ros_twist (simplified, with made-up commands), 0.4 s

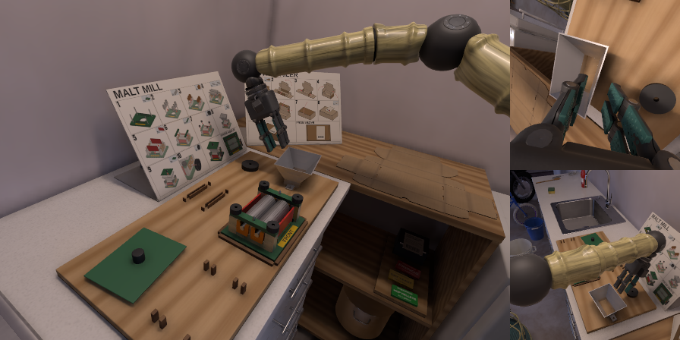R 812 -386 1035, -50 -5 -86, 86 9 -51, 34. Base. Camera 519 312 1363, 40 -77 -50, -86 -50 9

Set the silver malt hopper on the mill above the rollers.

twist: {linear: {x: -0.029, y: -0.003, z: -0.034}, angular: {x: -0.02, y: 0.01, z: 0.02}}
gripper: {position: 0.034}
cmd_vel: {linear: {x: 0.000, y: 0.000}, angular: {z: 0.000}}
